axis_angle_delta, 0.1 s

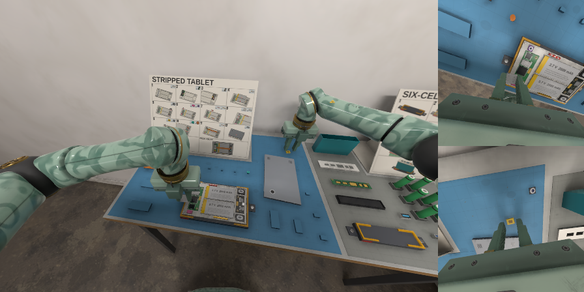R 613 -302 850, 1 -1 -100, -7 -100 1, 24. L 383 103 880, -1 0 -100, -1 -100 0, 21. Base. Head 0 45. Camera 184 -1 1291, 71 0 -71, 0 -100 0

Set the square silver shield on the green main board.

right position: 0.0 0.0 0.0
left position: 0.8 -2.1 -1.3; rotation: -0.09 -0.08 -0.99 5.5; gripper: 1.5
base: 0.0 0.0 0.0
head: -0.1 0.0
